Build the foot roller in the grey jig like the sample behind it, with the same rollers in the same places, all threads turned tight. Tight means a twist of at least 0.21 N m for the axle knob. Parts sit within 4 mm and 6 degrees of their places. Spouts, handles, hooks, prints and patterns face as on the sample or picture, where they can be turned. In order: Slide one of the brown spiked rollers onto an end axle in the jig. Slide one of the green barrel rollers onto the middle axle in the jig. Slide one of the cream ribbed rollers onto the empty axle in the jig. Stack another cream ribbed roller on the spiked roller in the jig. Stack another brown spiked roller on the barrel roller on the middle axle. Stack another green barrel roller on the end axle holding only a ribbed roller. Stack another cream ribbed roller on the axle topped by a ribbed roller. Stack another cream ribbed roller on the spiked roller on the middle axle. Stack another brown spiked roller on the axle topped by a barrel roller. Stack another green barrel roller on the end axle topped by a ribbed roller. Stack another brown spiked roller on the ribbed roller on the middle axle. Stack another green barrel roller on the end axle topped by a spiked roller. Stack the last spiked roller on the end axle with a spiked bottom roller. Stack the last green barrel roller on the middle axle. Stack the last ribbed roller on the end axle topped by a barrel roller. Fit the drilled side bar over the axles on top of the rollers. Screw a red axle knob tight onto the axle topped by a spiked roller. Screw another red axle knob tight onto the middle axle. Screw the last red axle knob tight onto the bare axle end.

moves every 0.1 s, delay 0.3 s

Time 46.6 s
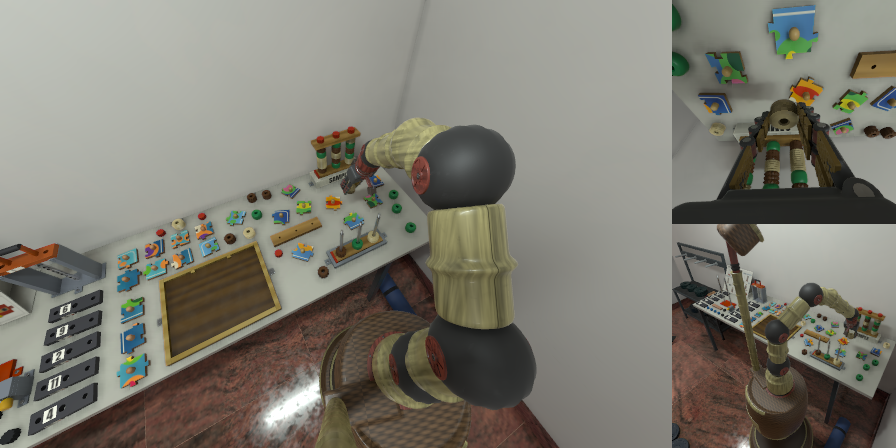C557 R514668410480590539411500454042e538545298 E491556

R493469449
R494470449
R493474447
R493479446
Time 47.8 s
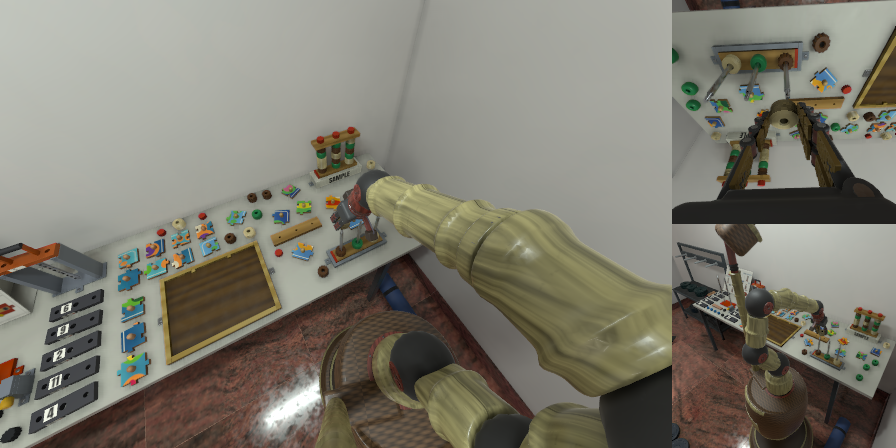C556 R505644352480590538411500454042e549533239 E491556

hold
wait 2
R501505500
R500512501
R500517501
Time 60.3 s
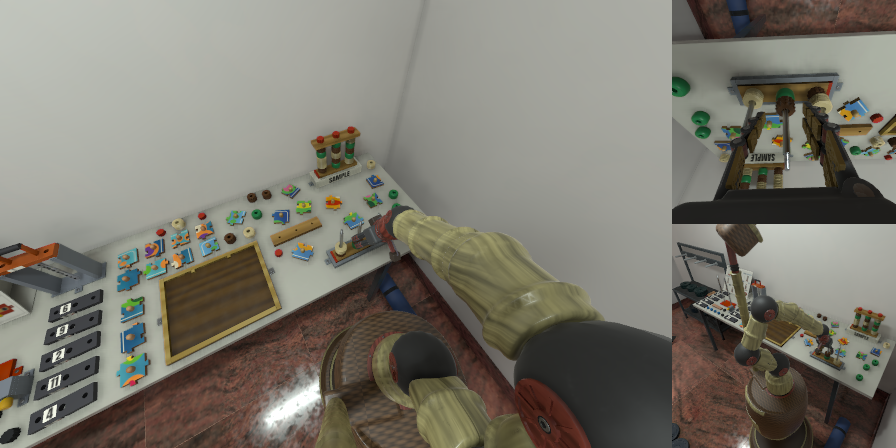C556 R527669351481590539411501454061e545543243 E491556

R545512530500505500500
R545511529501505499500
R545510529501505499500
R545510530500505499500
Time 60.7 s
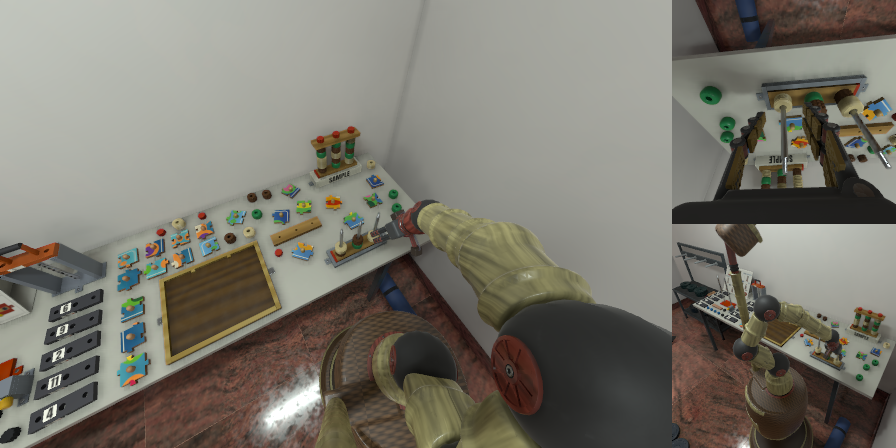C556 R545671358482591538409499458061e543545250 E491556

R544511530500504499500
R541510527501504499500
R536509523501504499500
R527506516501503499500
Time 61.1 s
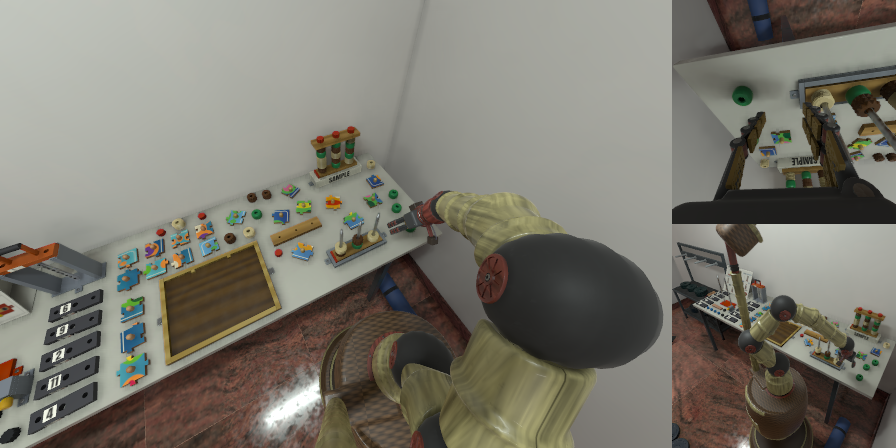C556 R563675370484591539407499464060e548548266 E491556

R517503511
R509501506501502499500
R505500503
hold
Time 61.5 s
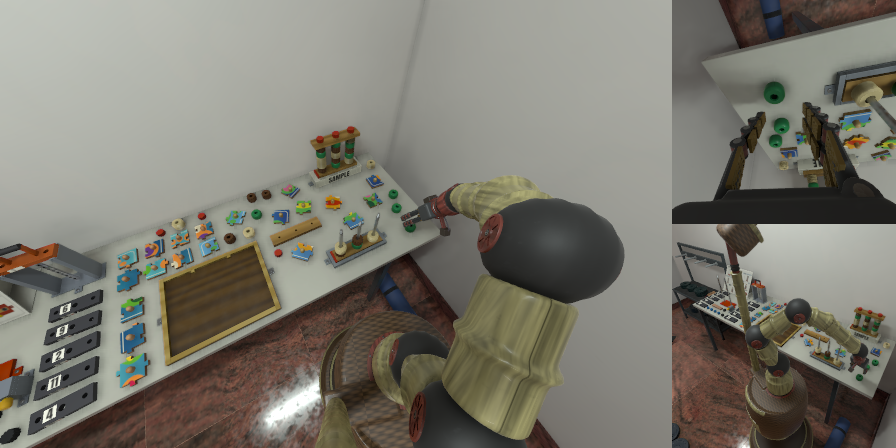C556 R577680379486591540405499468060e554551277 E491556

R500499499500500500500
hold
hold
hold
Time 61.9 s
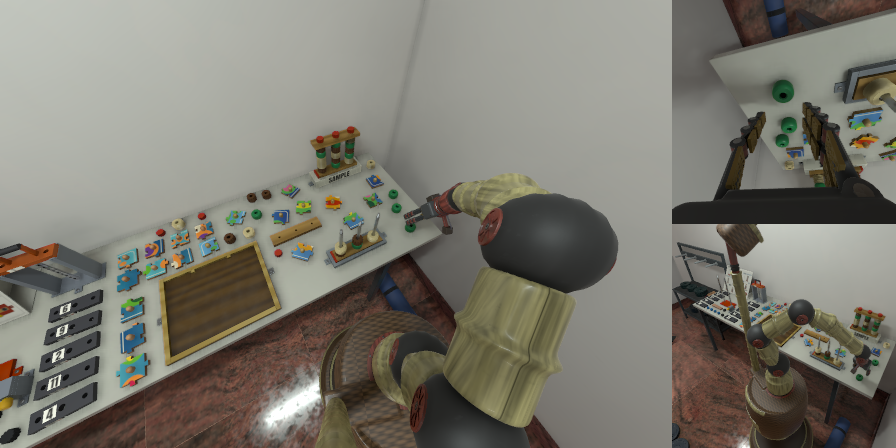C556 R580680382487590541405500470061e555552279 E491556

hold
R499498499
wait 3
R500508499
R500519499
R500528498
R501529499
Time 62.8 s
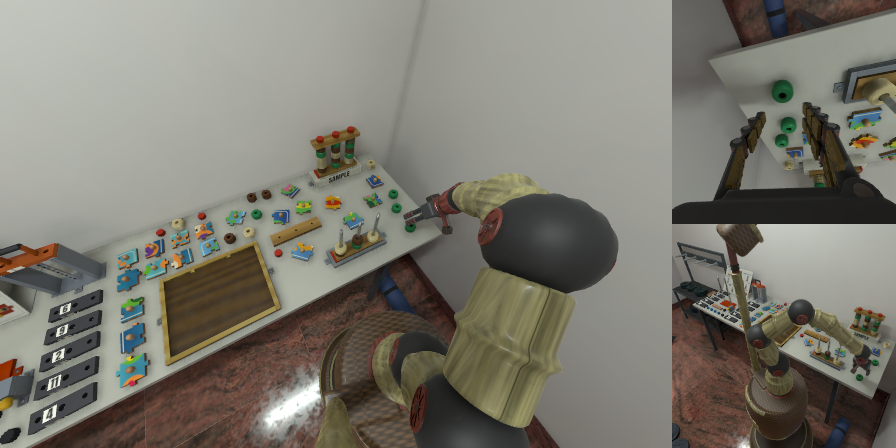C556 R580680381487591541405500470061e555552279 E491556

R500524498
R500516499501500500474
R499508498
R500504499
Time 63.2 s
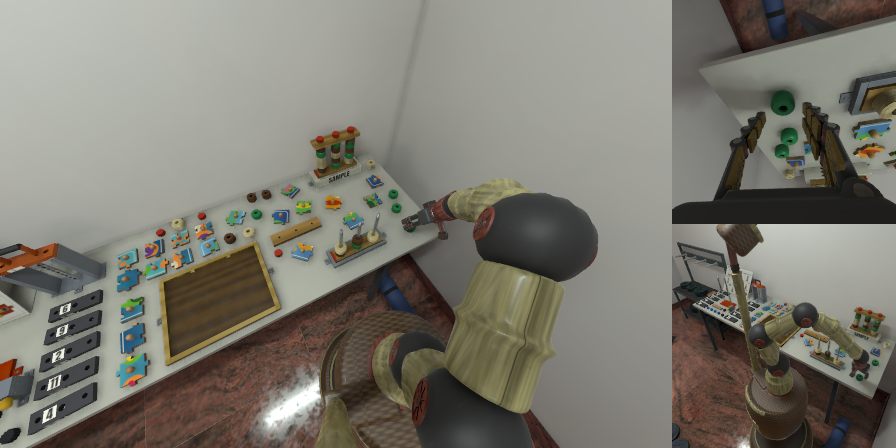C556 R580691381487591540405500470061e557557284 E491556

hold
hold
hold
hold
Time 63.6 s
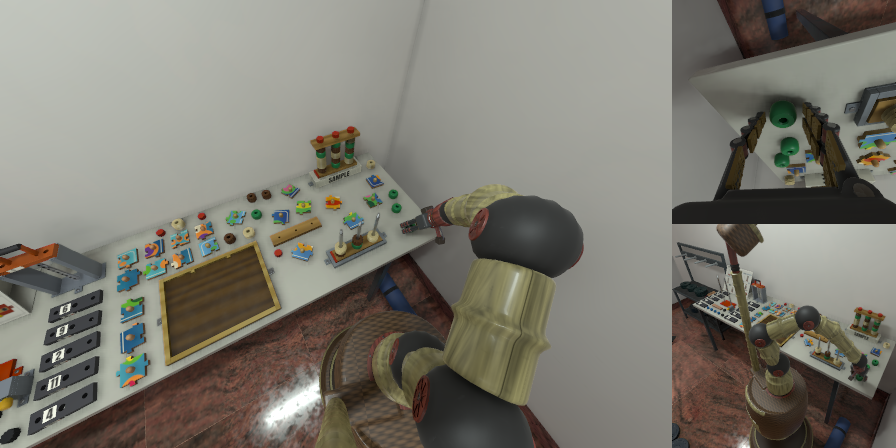C556 R580696381487590541405500470059e558560286 E491556

hold
hold
R499486499
R498472498
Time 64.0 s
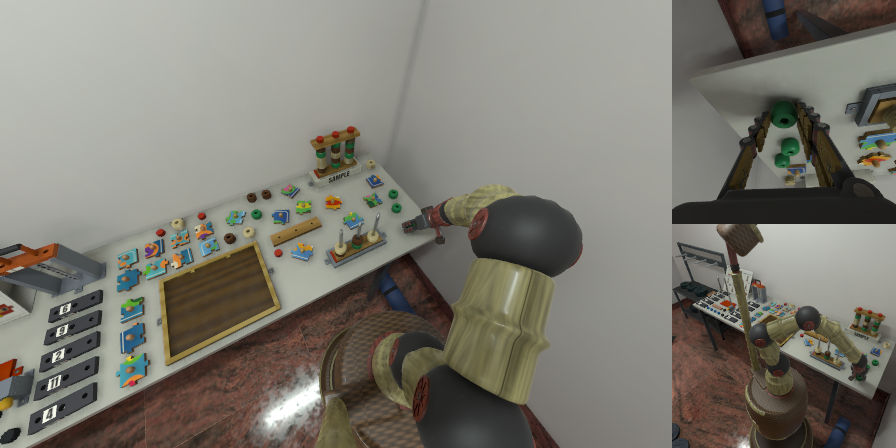C556 R580696381487590541405500470043e558560286 E491556

R494458497
R487453494499499500490
R479451493499498500500
R473454491499496500500
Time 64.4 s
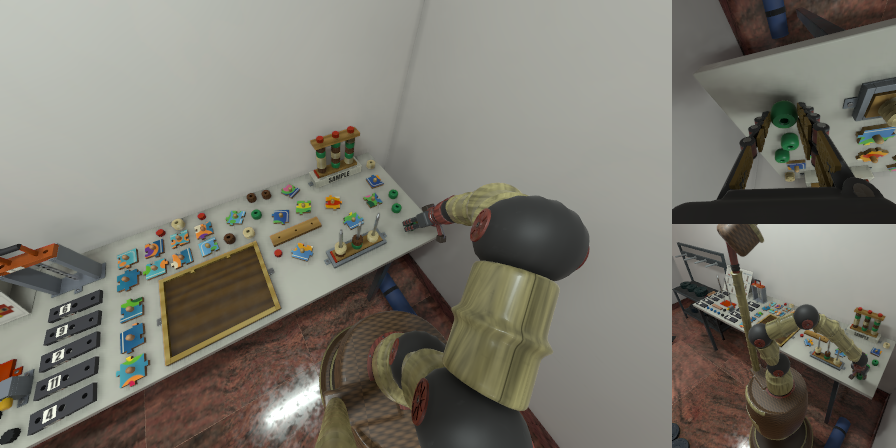C557 R580691381487590541405500470042e557557283 E491556

R468457489500495500500
R466458488500495500500
R466459487499495501500
R466459488499495501500
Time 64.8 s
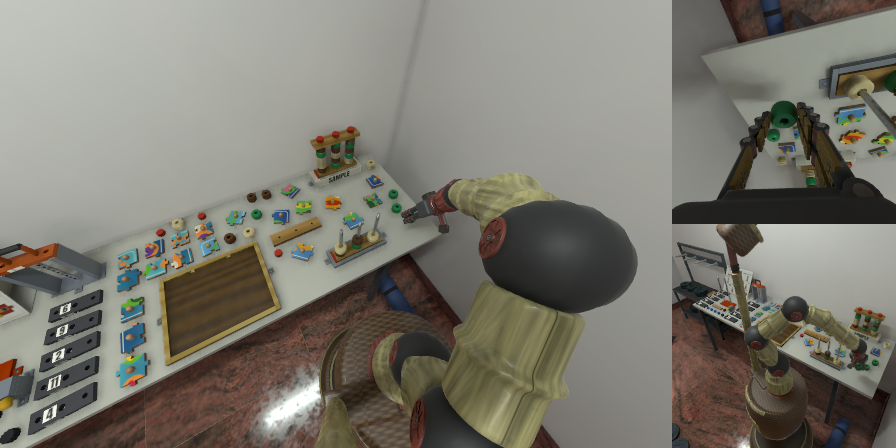C556 R572672379487591540405501468042e551548272 E491556

R466459488500495501500
R464461488500495501500
R463471486499495501500
R464481487499495501500
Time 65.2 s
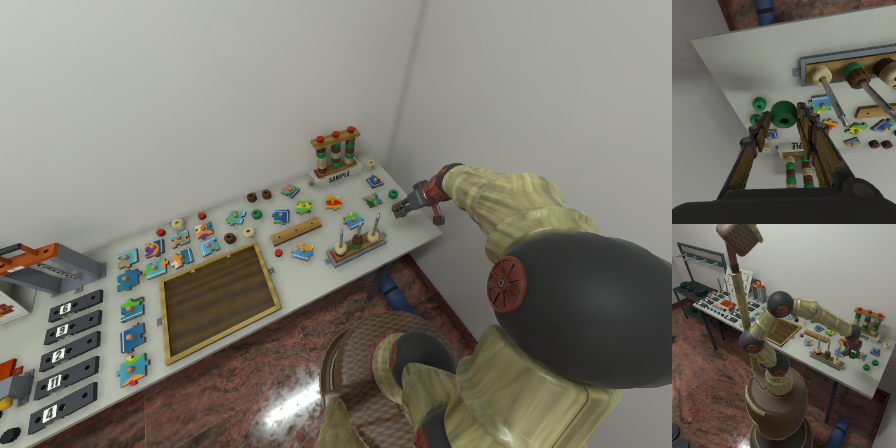C556 R558656374484591539408501462042e545542259 E491556

R471492490
R480498493500498501500
R489501495
R495500497
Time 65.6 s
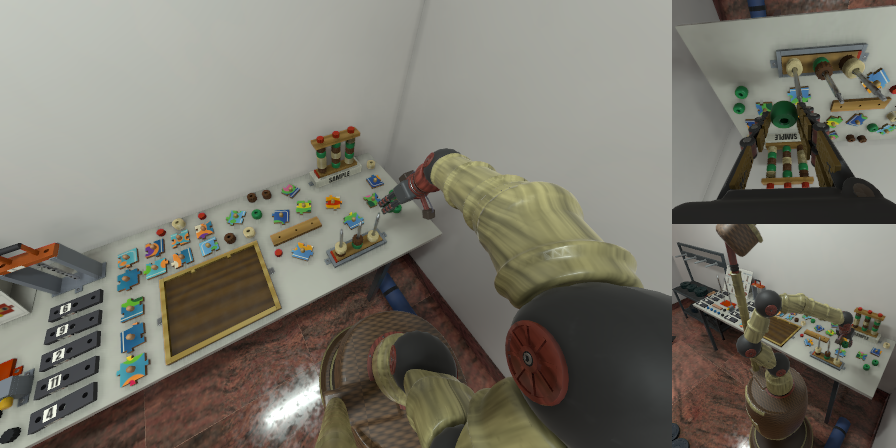C556 R544644369482591538410501456042e543539248 E491556

R498499498500499500500
R500499499
hold
hold
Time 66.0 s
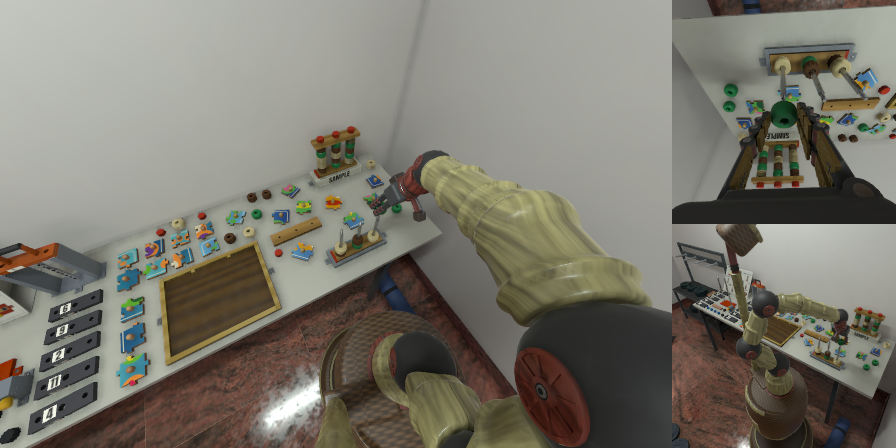C556 R538644367481591538411500454042e543539246 E491556

hold
hold
R501498499
R502498499
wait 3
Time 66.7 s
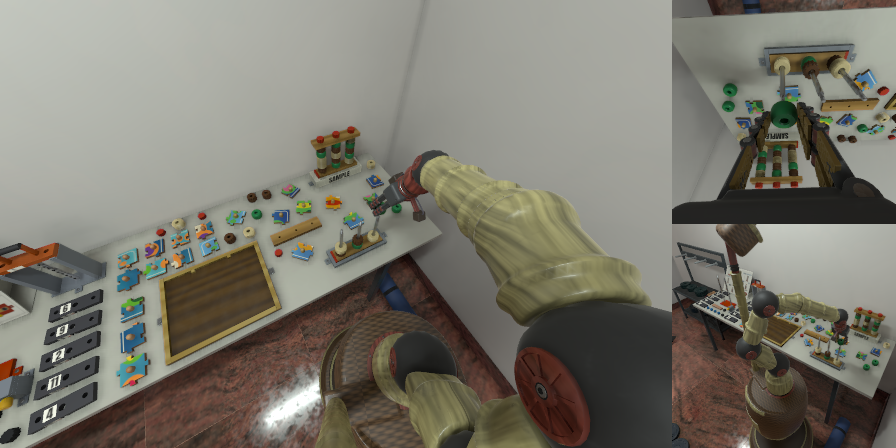C556 R537644367481591538411500454042e543539246 E491556

R501507500
R501515501
R501519501
R501517500e501506508
R501517499
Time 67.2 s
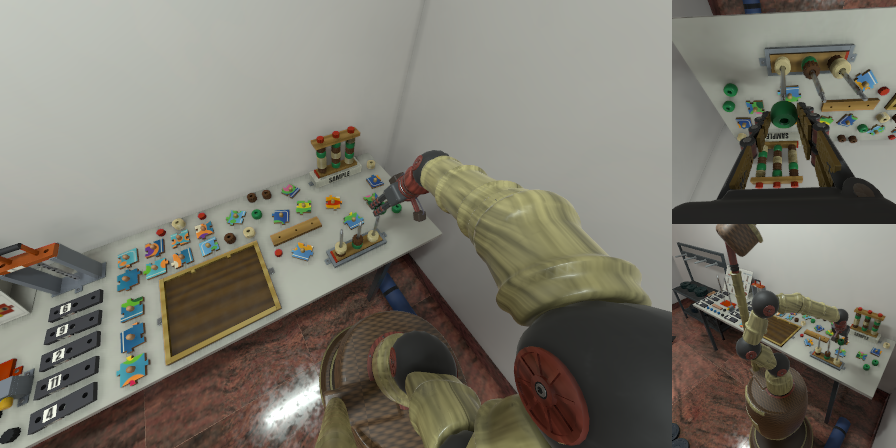C556 R538645367481591538411500454042e543539247 E491556

R500521498
R500529499
R501540499
R501547499
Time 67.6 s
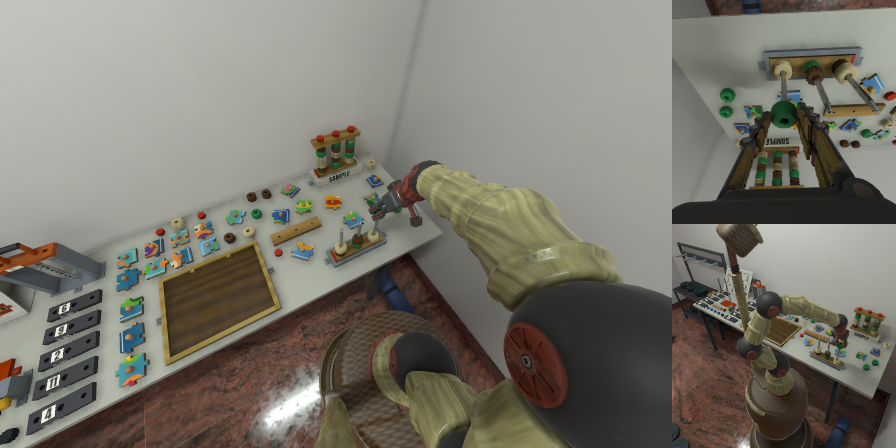C556 R538652367481591537411500454042e544540250 E491556

R501547499
R501540498
R501529499501500500518
R500517499
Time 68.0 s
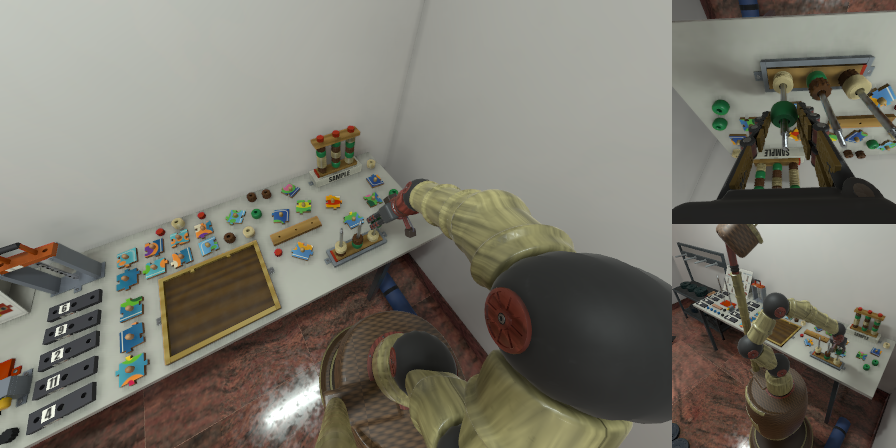C556 R538668368481591537411500454042e544544258 E491556

R500508499
R500502499
hold
hold
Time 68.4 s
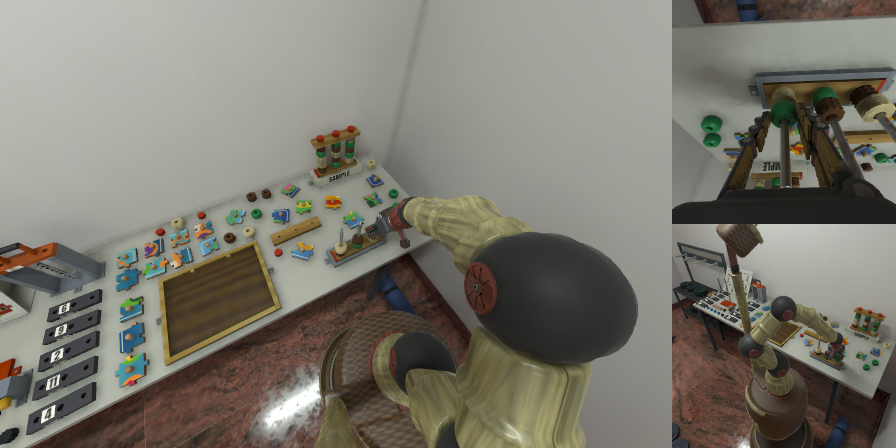C556 R538682367481591538411500453042e545549265 E491556

hold
hold
hold
R501485500
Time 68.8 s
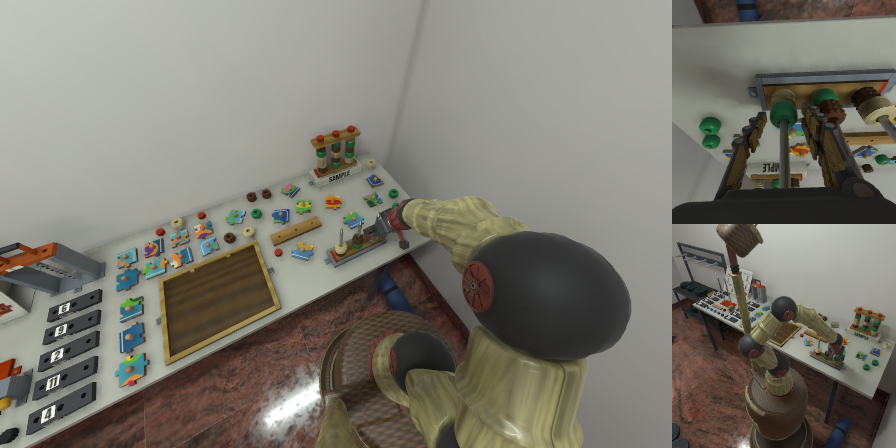C556 R538683367481591538411500454061e545549265 E491556

R501470500
R501455500
R501448499
R500444500
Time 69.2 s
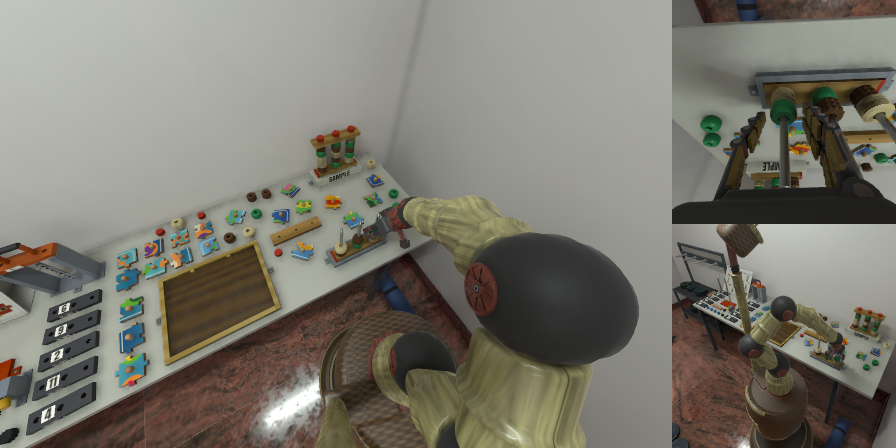C556 R538679367481590538411500454060e545548264 E491556

R498444500
R489447501
R478453501
R463472502
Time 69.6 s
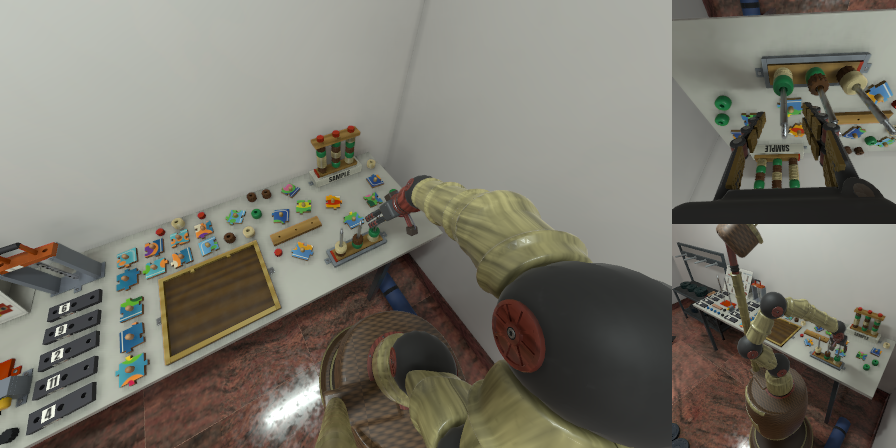C556 R538658367481590538411501454060e544542254 E491556

R451492503
R446508503
R446513502500500501500
R447516501
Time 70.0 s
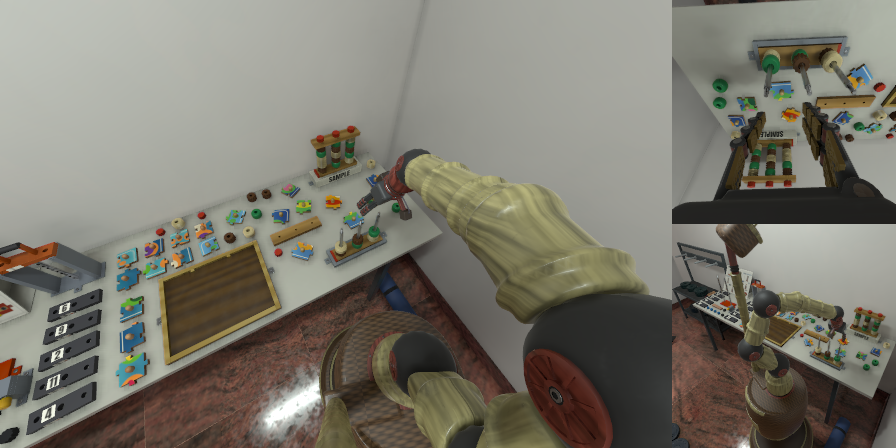C556 R526643368481591538411501454060e544538247 E491556

R447516501
R447516502
R447516502
R447516501
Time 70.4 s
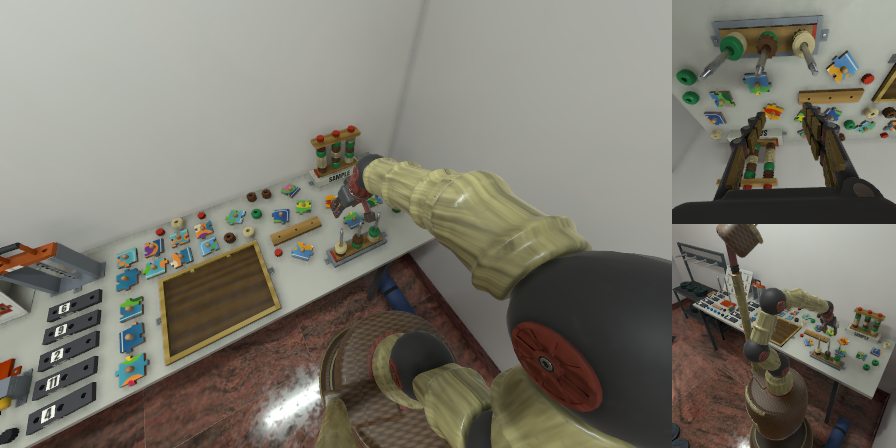C556 R504649369482591538411501454060e544537254 E491556

R447516501
R447516502
R447516502
R447516502
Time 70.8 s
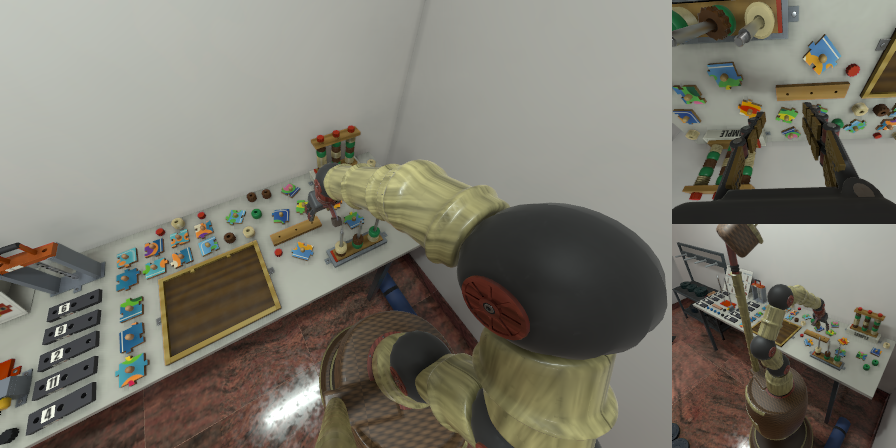C556 R482656370481591538411501454060e538538265 E491556

R447516501
R447516501
R448516502
R448517502
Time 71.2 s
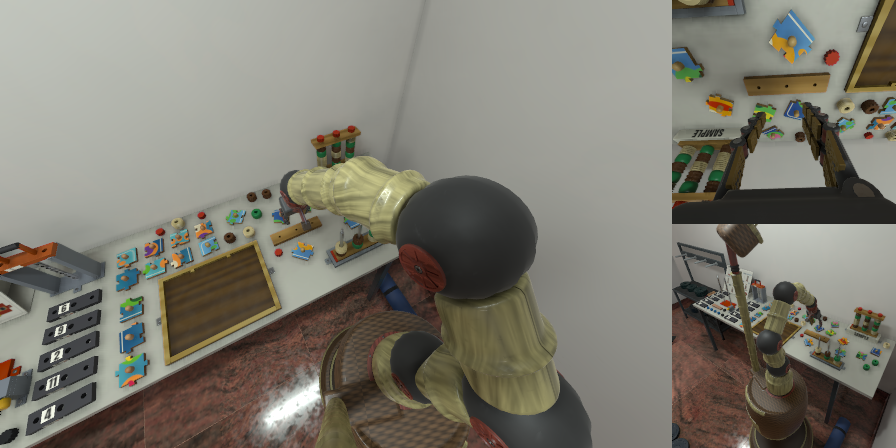C556 R460663371481591538411501454060e528542275 E491556

R448516502
R447516502
R448516502
R451515501
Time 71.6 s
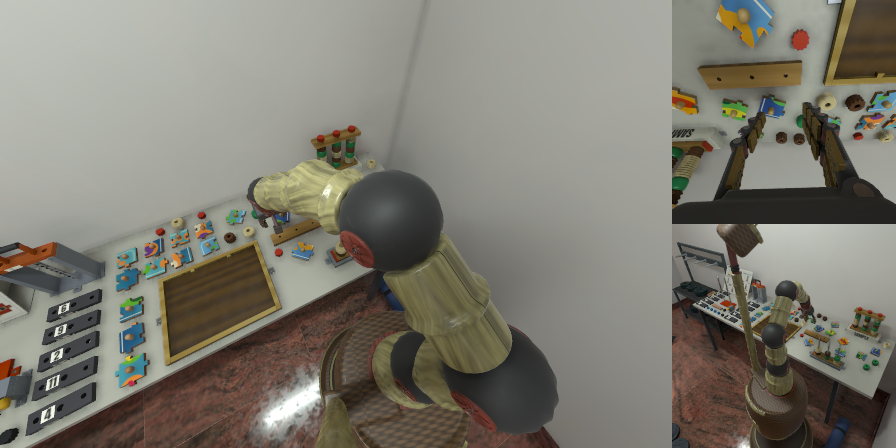C556 R438670372481591537411501454060e515548284 E491556

R456513501
R468509501
R480506500
R490502500
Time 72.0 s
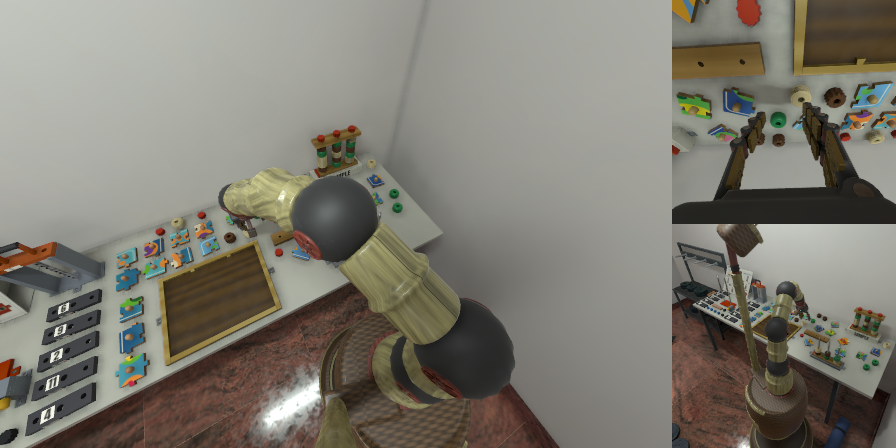C557 R417676373481591537411500454060e500557290 E491556

R495500500
hold
hold
hold
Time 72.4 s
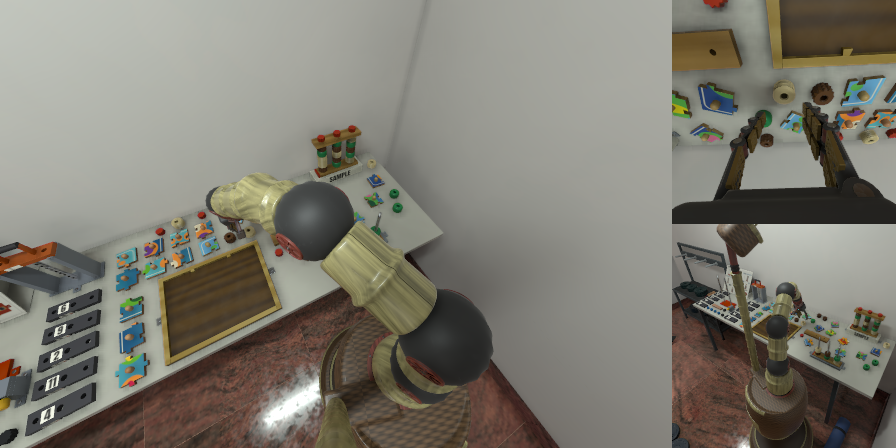C557 R409679374481591537411500454060e493562293 E491556

R501508499
R500519499
R500529499
R500530499
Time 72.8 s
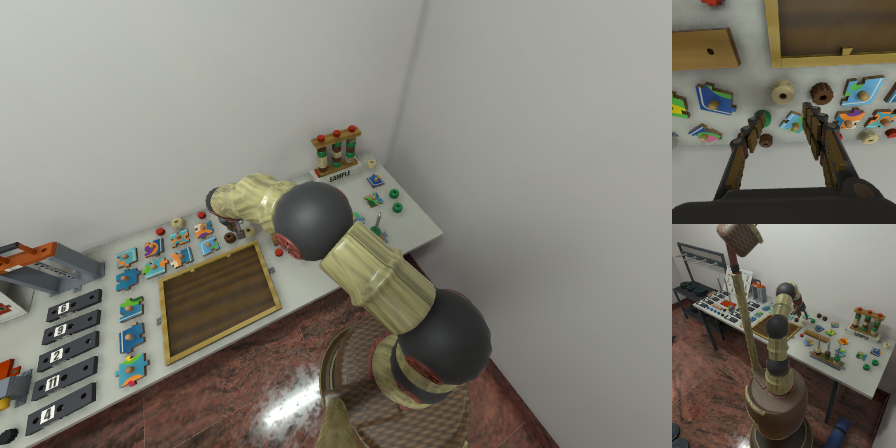C556 R408679374480591538411500454060e493562293 E491556

R501524499
R501515499501500500474
R502507499
R502504498
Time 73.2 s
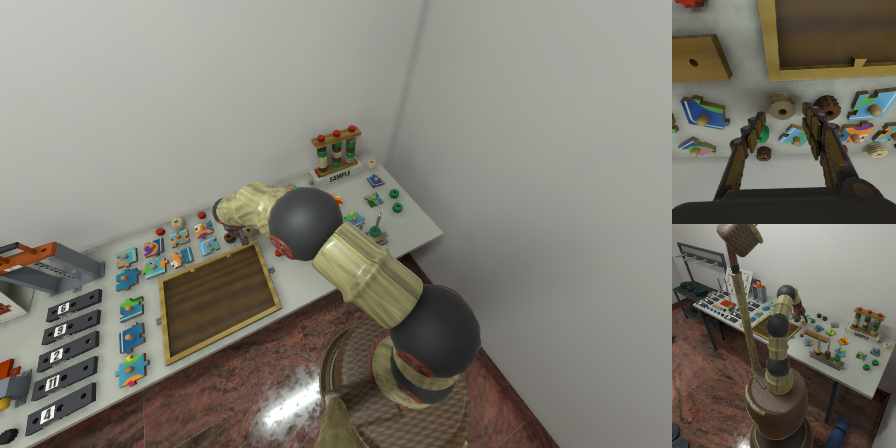C557 R408692374481591537411500454060e490567295 E491556

R501501499
hold
R501498500
hold
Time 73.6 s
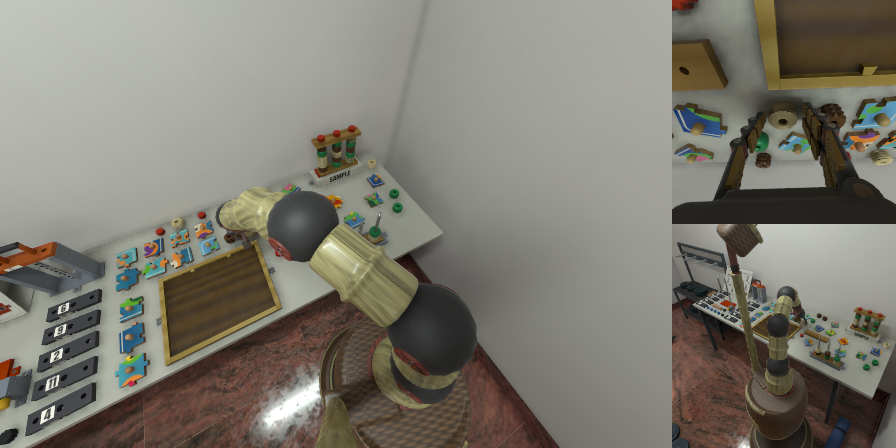C556 R408696374481590538411500454060e488570296 E491556

hold
hold
hold
R501498499500500500490
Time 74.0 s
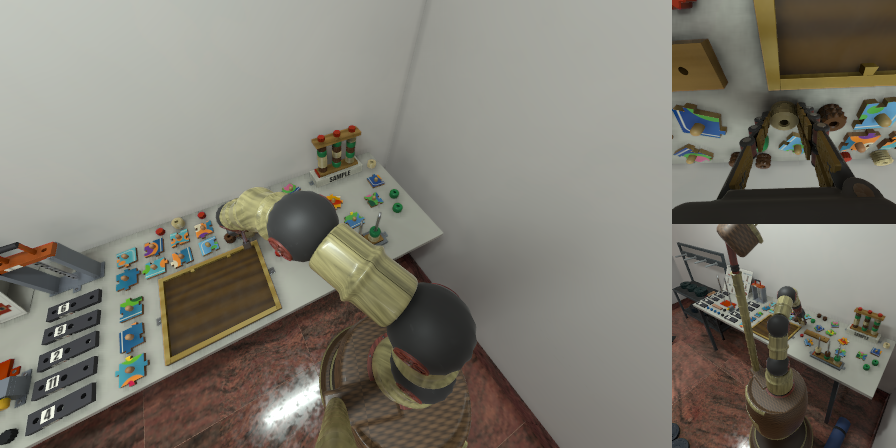C557 R408696374481590538411500454042e488570296 E491556

R501497499
hold
hold
hold
hold
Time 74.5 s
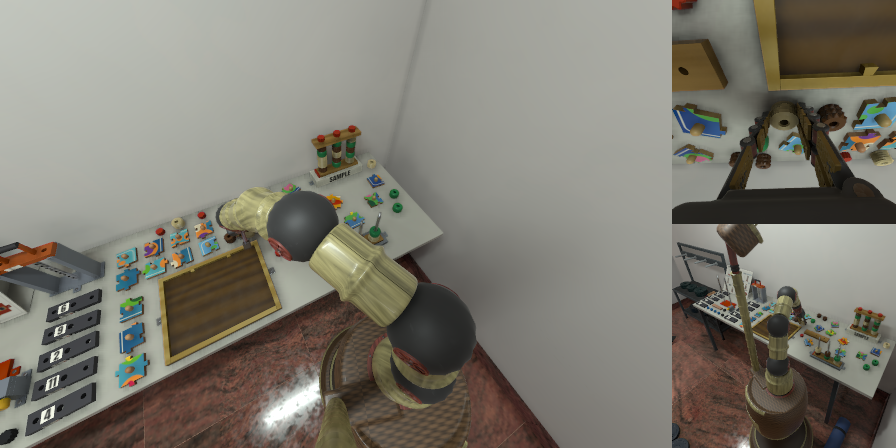C557 R408696374481591538411500454042e488570296 E491556

hold
R502485499
R504471499
R511457497
R521455494
